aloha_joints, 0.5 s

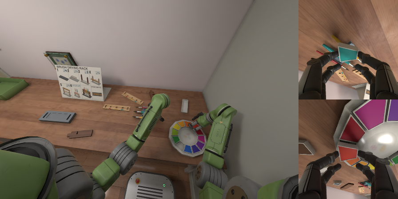R joints 21 -18 62 70 150 136 -28, 495 -266 57, 22 28 -93, -80 61 0, 43, tips 18 -29 147, 18 30 147, -18 28 146, -18 -27 146. L joints -30 -9 62 65 99 146 100, 505 59 92, 24 27 -93, -74 67 0, 43, tips 18 29 147, 18 -30 147, -18 -27 146, -18 26 146. Torso joints 648. Base. Camera 111 9 713, 66 8 -75, 12 -99 0
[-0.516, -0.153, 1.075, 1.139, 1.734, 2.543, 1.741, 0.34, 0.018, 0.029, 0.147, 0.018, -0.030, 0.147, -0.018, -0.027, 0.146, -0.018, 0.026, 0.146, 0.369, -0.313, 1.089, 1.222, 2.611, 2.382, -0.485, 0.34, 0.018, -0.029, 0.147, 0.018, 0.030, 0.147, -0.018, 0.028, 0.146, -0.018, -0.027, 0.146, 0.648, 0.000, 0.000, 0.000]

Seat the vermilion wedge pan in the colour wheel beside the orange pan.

[-0.516, -0.153, 1.076, 1.139, 1.734, 2.544, 1.740, 0.22, 0.018, 0.027, 0.146, 0.018, -0.027, 0.147, -0.018, -0.027, 0.146, -0.018, 0.026, 0.146, 0.368, -0.309, 1.045, 1.230, 2.645, 2.329, -0.457, 0.22, 0.018, -0.024, 0.146, 0.018, 0.023, 0.146, -0.018, 0.025, 0.146, -0.018, -0.024, 0.146, 0.648, 0.000, 0.000, 0.000]
